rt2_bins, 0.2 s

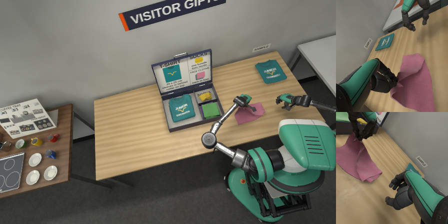R 456 -174 929, 1 0 -100, 97 24 0, 29, tips 15 25 124, 20 69 125, 4 69 125, -13 69 122, -28 71 109. L 531 59 925, 2 -3 -100, -59 81 -4, 0, tips 14 -38 125, 21 -49 125, 5 -50 126, -13 -47 122, -28 -49 109. Base. Camera -97 583 2270, 48 4 -87, -21 -96 -16

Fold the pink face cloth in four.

0 128 128 128 128 128 128 179 128 128 128 128 128 128 128 128 128 128 128 128 128 128 128 132 128 135 131 130 131 255 128 128 128 128 128 128 128 128 128 128 128 128 128 128 128 128 128 128
